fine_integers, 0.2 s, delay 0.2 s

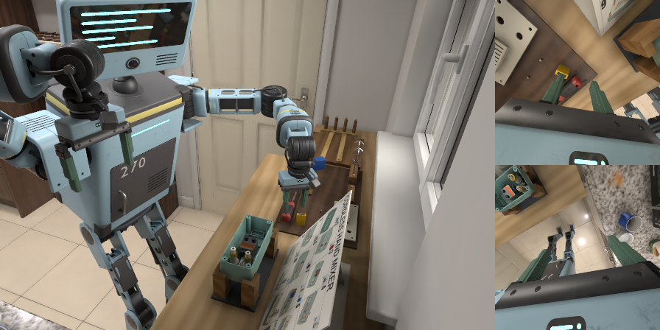R 328 -280 417, 0 0 -100, 0 -100 0, 110. L 525 223 111, -1 1 -100, -70 -71 0, 48. Base. Camera 870 -595 760, -47 73 -50, 83 55 2
32831,-28040,41687,-31408,-11,-36,11000,52494,22322,11088,-29028,11917,206,4839,0,0,0

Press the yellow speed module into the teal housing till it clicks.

32857,-28109,41664,-31410,-8,-27,11000,53265,26967,8058,-27444,15118,122,4839,-5,-8,-1
